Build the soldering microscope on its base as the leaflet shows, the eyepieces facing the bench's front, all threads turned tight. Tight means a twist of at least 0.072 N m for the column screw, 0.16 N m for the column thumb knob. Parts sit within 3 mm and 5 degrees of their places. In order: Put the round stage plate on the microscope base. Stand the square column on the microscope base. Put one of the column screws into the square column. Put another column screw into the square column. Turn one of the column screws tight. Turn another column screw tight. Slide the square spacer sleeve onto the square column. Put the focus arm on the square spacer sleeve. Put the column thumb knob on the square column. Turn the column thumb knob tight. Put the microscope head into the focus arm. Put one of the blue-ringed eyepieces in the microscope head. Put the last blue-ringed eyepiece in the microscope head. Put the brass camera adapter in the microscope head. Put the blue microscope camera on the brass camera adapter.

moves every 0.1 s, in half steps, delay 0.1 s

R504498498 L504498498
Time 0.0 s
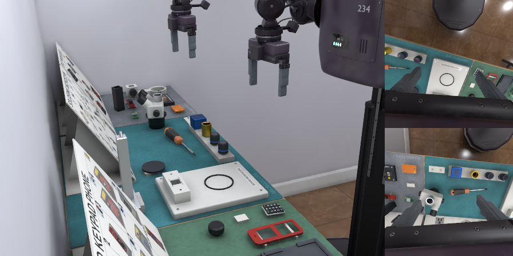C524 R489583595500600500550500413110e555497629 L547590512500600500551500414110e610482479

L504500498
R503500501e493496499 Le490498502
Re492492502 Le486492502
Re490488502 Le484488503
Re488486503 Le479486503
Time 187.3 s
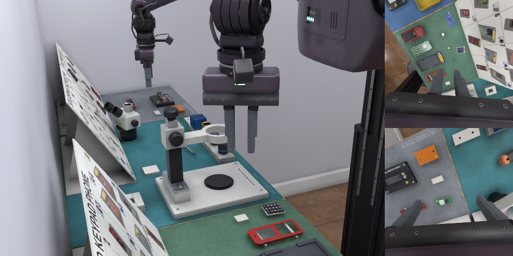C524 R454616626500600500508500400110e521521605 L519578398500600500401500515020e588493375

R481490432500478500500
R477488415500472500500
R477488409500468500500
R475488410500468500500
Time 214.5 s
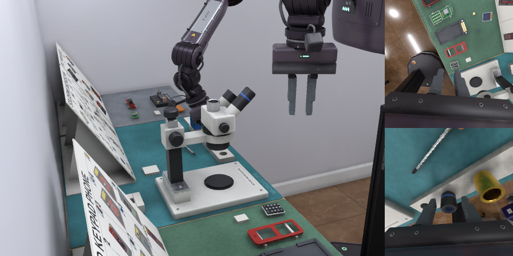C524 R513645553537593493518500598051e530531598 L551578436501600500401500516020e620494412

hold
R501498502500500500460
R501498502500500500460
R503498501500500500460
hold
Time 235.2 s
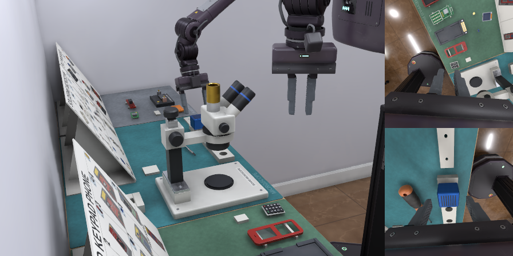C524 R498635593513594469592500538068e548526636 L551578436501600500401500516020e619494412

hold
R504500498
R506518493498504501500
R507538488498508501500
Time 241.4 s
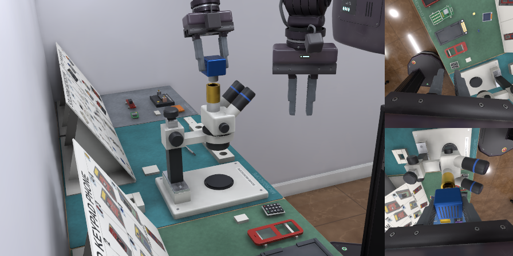C524 R511569489510594467594502533048e531501583 L551578436500600501401500516020e620494413

hold
R502502504500498500500
R502508504
R502518504
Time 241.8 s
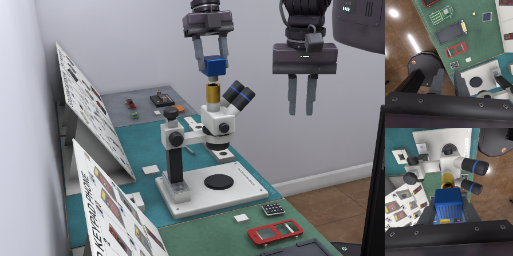C524 R511569489510594467594502534048e531501583 L551578436500600501401500516020e620494413

R502524504501500502500
R500526504
R501522502
R502512504
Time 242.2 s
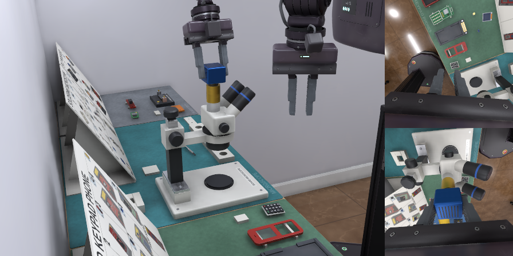C524 R511574489510594467594502534048e531504583 L551578436500600501401500516020e620494413

R502502504
hold
hold
R502504504500500500514
hold
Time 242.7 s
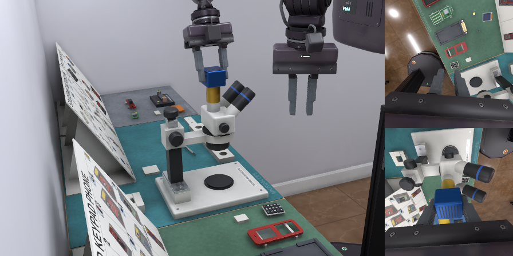C524 R511576489510594467594502534048e530504583 L551578436500600501401500516020e619494413

hold
hold
hold
hold
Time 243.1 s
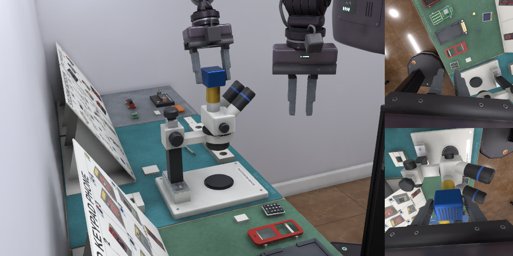C524 R511577489510594467594502534062e530505583 L551578436501600501401500516020e619494413

hold
hold
hold
R501498502
hold
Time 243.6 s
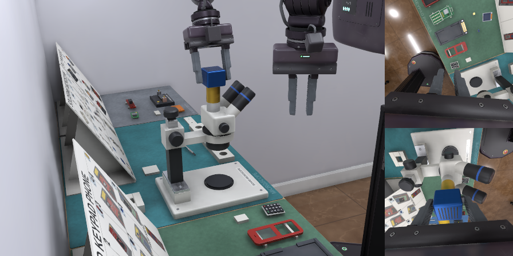C524 R511576489510594467594502534062e530505583 L551578436500600501401500516020e620494413

R502494504
R501476511
R497456521
R498444538
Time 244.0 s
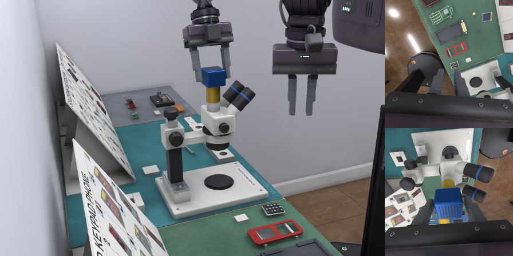C524 R510573490510594467594502534062e531503584 L551578436501600501401500516020e620494413

R501446557e512468543
R503466581e516468566
R506490597e516486581
R507502603e518502584
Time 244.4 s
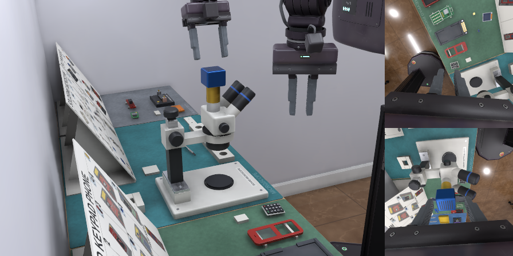C524 R510564502509594467594502534062e533497595 L551578436500600501401500516020e620494413

R508504600
R507502581
R507500556
R505500529
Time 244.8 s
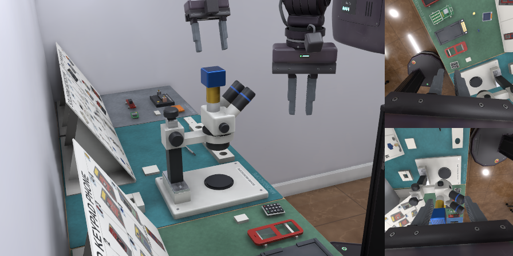C524 R511564523509594466594503534062e538499613 L551578436501600500401500516020e619494413

hold
hold
hold
hold
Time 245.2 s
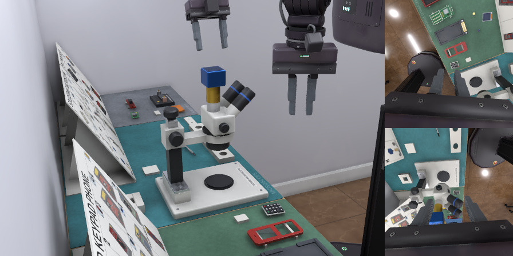C524 R511565526510594467594502534062e539499616 L551578436501600501401500516020e619494413

hold
hold
R504498500
hold
hold
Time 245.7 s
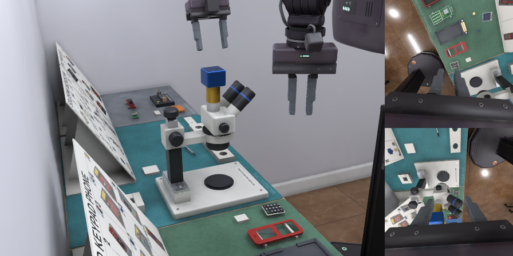C524 R512565526510594467594502534062e539499616 L551578436501600500401500516020e619494413

hold
hold
hold
hold
